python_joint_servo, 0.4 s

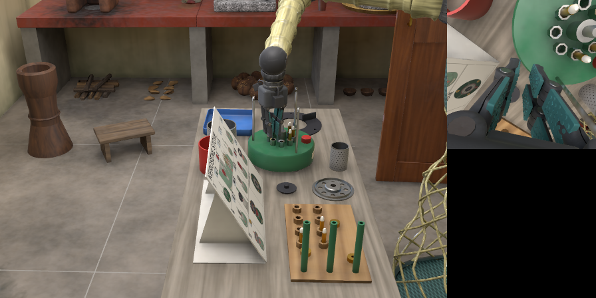R joints 95 41 71 106 90 75 -36, 719 -143 164, 0 -1 -100, -98 -17 1, 16. Torso joints 736. Camera 1158 1412 943, -16 -87 -47, -98 19 -2
arm.servo_j([1.658, 0.720, 1.242, 1.842, 1.563, 1.301, -0.634])
arm.gripper.move(0.016)
torso.move(0.736)

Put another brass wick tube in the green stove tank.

arm.servo_j([1.609, 0.541, 1.264, 1.747, 1.546, 1.280, -0.540])
arm.gripper.move(0.050)
torso.move(0.742)
